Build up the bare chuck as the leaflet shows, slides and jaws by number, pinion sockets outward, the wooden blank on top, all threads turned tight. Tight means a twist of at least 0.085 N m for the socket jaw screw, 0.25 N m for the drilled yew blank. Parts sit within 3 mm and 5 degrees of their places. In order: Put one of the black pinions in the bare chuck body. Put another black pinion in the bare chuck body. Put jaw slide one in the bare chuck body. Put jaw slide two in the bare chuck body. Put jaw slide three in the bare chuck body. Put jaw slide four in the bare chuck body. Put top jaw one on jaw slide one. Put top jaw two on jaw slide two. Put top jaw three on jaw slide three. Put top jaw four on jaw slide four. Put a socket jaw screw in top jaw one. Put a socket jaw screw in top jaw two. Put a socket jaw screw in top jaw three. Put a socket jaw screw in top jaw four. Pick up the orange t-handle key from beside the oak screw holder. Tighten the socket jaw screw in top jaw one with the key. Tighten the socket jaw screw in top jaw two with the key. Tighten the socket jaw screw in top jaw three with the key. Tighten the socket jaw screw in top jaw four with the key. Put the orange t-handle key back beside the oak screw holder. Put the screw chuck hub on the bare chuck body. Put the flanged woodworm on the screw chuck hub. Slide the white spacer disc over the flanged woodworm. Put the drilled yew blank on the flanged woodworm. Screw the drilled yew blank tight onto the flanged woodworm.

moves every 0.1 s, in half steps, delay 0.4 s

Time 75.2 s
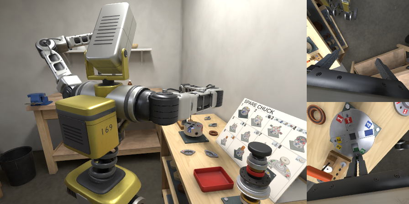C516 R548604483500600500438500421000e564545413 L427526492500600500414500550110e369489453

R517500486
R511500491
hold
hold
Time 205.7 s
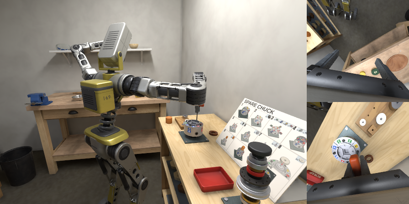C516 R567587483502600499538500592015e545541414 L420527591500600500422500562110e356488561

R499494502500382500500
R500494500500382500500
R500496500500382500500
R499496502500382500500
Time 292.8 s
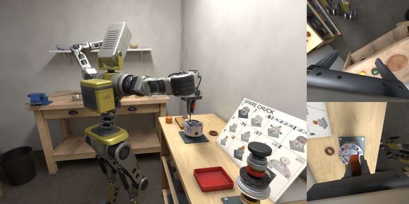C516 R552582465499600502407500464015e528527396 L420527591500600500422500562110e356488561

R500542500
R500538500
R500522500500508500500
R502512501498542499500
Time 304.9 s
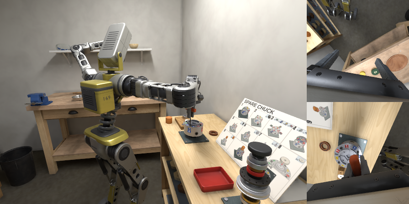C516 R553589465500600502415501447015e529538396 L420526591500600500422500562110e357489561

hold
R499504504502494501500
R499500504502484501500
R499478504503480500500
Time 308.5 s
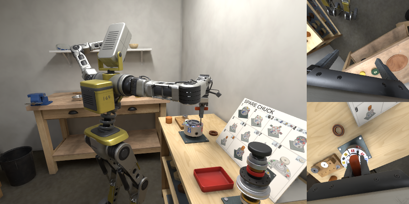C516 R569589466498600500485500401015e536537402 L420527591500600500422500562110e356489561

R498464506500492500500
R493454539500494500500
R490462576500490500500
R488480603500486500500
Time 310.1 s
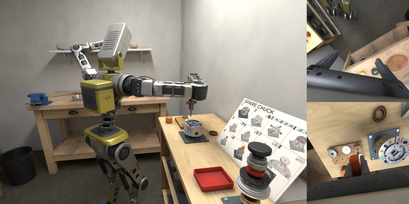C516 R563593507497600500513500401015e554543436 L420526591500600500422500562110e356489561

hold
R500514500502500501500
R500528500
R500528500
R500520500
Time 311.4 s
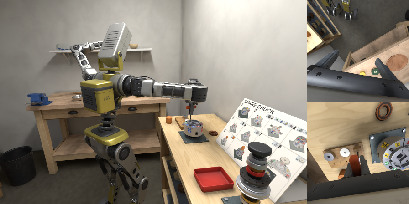C516 R563600507497600500513500401015e554545436 L420527591500600500422500562110e356489561

R500538500
R500546500
R500542500
R500530500
R500516500
R500506500
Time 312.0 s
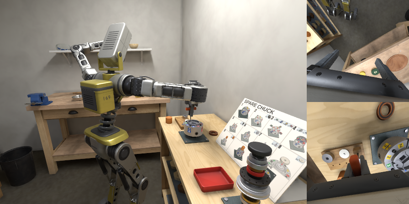C516 R563605507497600500513500401015e554547436 L420527591500600500422500562110e356489561

hold
hold
R500500500500500500515
hold
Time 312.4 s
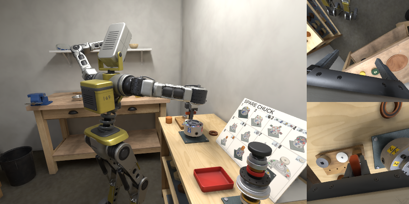C516 R563611507497600500513500401015e554549437 L420527591500600500422500562110e356489561

hold
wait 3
R500496500
R500480500
R500460500
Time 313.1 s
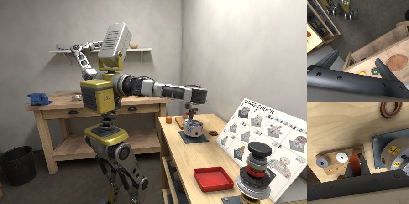C516 R563611507497600500513500401030e554549437 L420527591500600500422500562110e356489561

R500446500
R500442500
R500438500
R499436507e503476505
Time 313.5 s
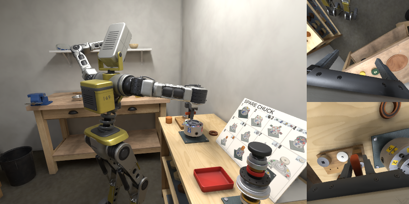C516 R563607507497600500513500401030e554547436 L420527591500600500422500562110e356489561

R496444539
R492460577500500497526
R488484603
R488504606500500497500
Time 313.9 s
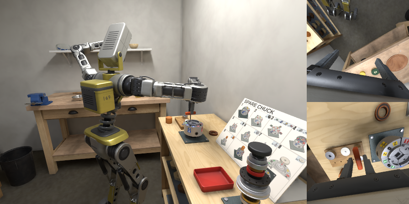C516 R563594508497600500513500401030e554544437 L420526591500600500422500562110e356489561

R489532593
R492556577500500497500
R495574549
R499582526501500498500
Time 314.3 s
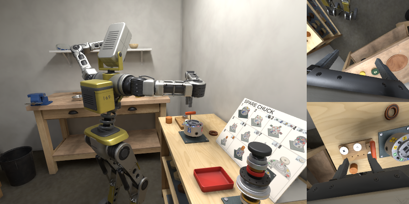C516 R561590527498600500513500401056e556543455 L420527591500600500422500562110e356488561

R501574508
R500556503
R500530500501500498500
hold
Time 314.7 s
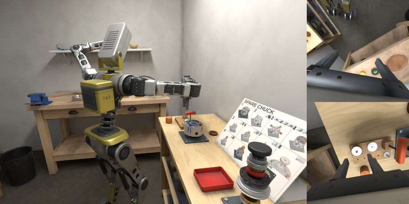C516 R560604538499600499513499401056e554549467 L420527591500600500422500562110e356488561

hold
R498500499
R500502500
R500512500e500500500
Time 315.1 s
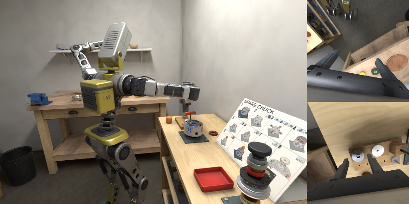C516 R560611539500600500513500401056e553552467 L420527591500600500422500562110e356488561

R500522500e500502500
R500526500
R500524500
R500516500
hold
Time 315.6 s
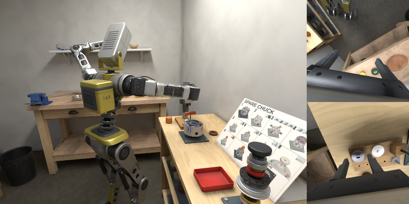C516 R559613538500600500513500401056e553552467 L420527591500600500422500562110e356489561

hold
hold
R500498500500502500460
R500498500500502500460
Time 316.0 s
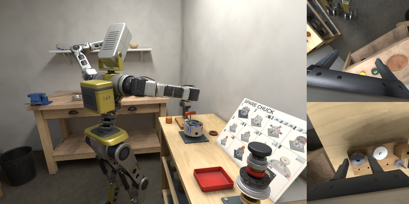C516 R559617538500600500513500401056e553554467 L420526591500600500422500562110e357489561

R500500500500500500460
R500500500500500500490
R500488500500500500490
R500468500500500500490
R502438501500498500500
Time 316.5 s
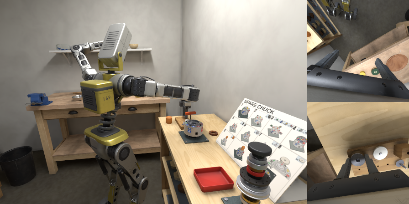C516 R559617538500600500512500401041e553554467 L420527591500600500422500562110e357489561

R500414500500494500500
R500398497500488500500
R501392493500486500500
R499398473500482500500e507454480
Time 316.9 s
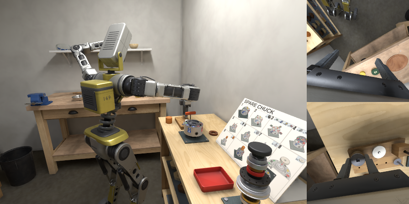C516 R560613538500600500513500401041e553553467 L420527591500600500422500562110e357489561

R500414442500476500500
R501440413500470500500
R500468392500468500500
R501488382499468502500
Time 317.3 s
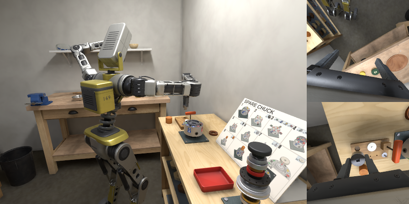C516 R560589536500600500523500403041e555543465 L420527591500600500422500562110e356489561

R501498379499468502500
R499502381499468502500
R499500381500468500500
R499502381500470500500
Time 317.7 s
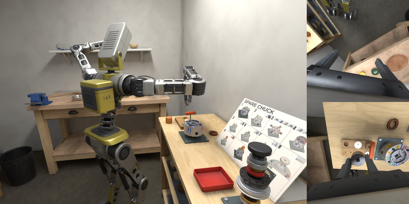C516 R560581518501600500542500409041e556540450 L420527591500600500422500562110e356488561

R501506385499470502500
R501522403499470502500
R499544431500474500500
R500556457498480499500
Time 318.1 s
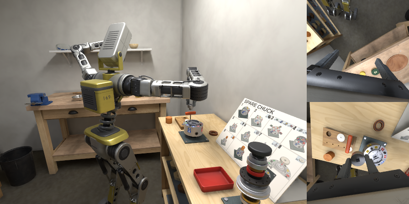C516 R560581493500600501562500421041e551540426 L420527591500600500422500562110e356488561

R500556482499488502500
R501540496
R500518500500500500500
hold
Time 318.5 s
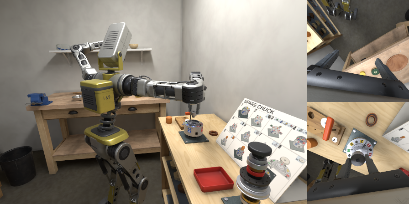C516 R560589474500600500577500436041e539537405 L420527591500600500422500562110e356488561

hold
hold
R499506502
R499514502499500502500
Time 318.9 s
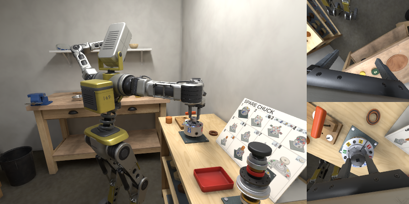C516 R560595473500600500578500438041e538537405 L420527591500600500422500562110e356488561

R499518502
R500514500
R500512500
R500512500
R500508500
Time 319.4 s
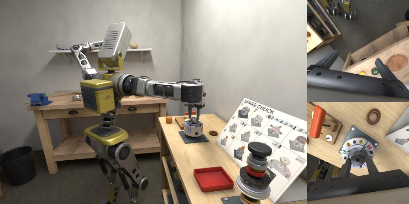C516 R560596473499600500578500438041e539537405 L420527591500600500422500562110e356488561

hold
hold
R500502500500500500510
R500502500500500500508
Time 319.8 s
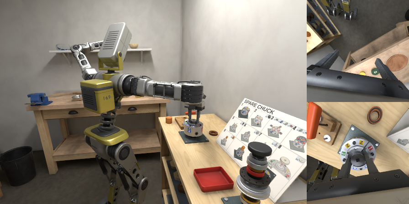C516 R560599473499600499578500438041e539538405 L420527591500600500422500562110e356488561

hold
hold
R499488502499504502500
R497466503497510500500
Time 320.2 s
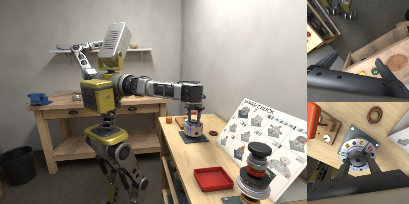C516 R560600473499600499578500438049e539538405 L420527591500600500422500562110e356488561

R495462509497536503500
R487476521495572509500
R482490527491598513500
R480498530493606515500
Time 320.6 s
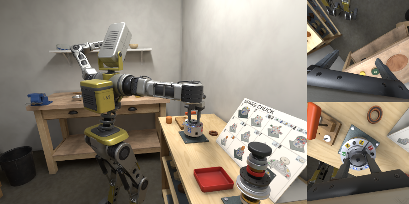C516 R560598474499600499577500436049e539538405 L420527591500600500422500562110e356488561

R480498533497608516471
R481498534501610517500
R483500535504610517500
R484500537505608515500
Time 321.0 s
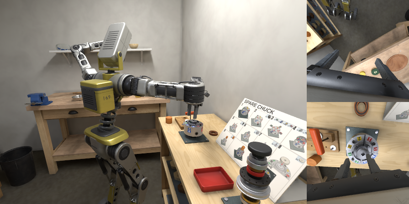C516 R557593478491600497533500406049e542539409 L420527591500600500422500562110e356488561

R486498538510608513500
R487498536512608510500
R490502536515608507500e481498473
R492506538516606506500e486502480
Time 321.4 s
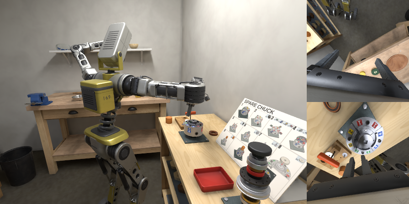C516 R553593485481598510455501411020e543539411 L420527591500600500422500562110e356488561

R493520536515600505500
R496542536514590502500
R495562533510566501500
R496562523506534500500
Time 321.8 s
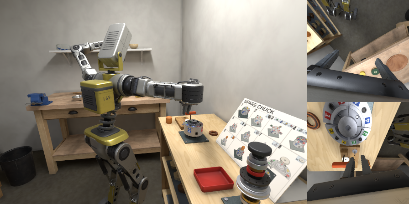C516 R551594493491595531405501468020e540538406 L420527591500600500422500562110e356489561

R498548511
R500524503
hold
hold
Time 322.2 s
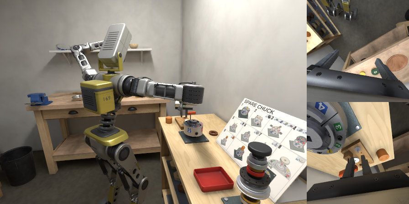C516 R549603500510592539403501524020e541539407 L420526591500600500422500562110e357489561

hold
R500500500
R502506501500502500500
R503516505500504503500
R505524510
R505528512
